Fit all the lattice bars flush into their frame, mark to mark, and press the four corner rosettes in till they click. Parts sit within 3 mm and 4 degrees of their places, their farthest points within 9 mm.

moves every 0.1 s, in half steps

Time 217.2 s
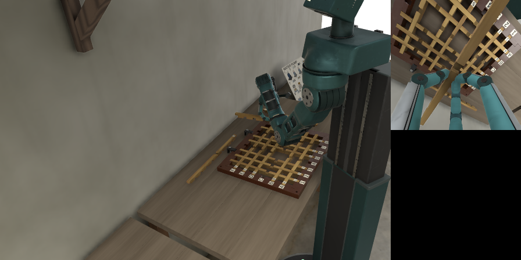C532 R568714597500600500452500412008t500477653i506503647m494503647e574695530

R500554498e501548494
R500550498e501546496
R500546500e500546498
R500544500e500544500
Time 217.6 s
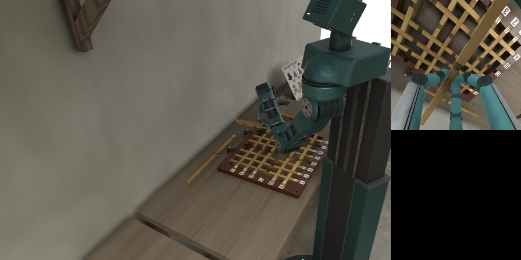C532 R568725597500600499452500412008t500477653i506503647m494503647e574704529

R500540500e500542500
R500540500e500542500
R500538500e500542502
R500540500e500544500
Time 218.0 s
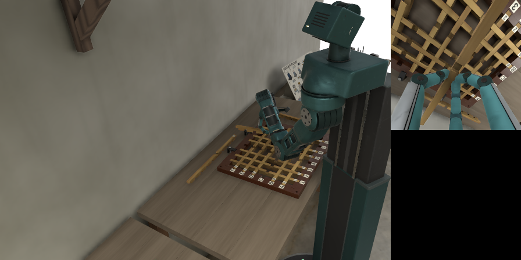C532 R568734597500600499452500412008t500477653i506503647m494503647e574713529

R500542500e500544500
R500546498e500546498
R500546498e500546498
R500542500e500544500
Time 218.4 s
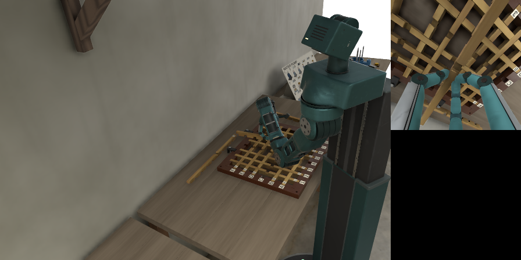C532 R568743597500600499452500412008t500477653i506503647m494503647e574722529

R500540500e500542502
R500542500e500544500
R500538500e500544502
R500528500e499538506
